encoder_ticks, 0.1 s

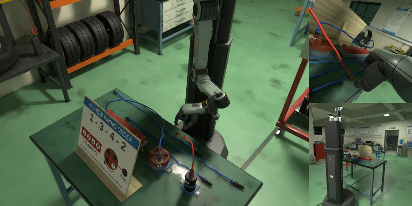R joints -39 -4 109 -63 -109 94, 462 43 872, 27 -31 -91, 25 -89 38, 20, tips 19 29 149, 20 84 150, 8 53 89, -13 49 80. Torso joints 673. Base. Camera 1470 389 1920, -68 -35 -64, -45 90 -1
1608,2001,3290,1331,806,3116,20,19,29,149,20,84,150,8,53,89,-13,49,80,673,0,0,2048

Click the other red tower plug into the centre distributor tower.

1641,2029,3225,1347,808,3162,19,19,31,149,20,84,150,8,52,89,-13,48,80,673,0,0,2048
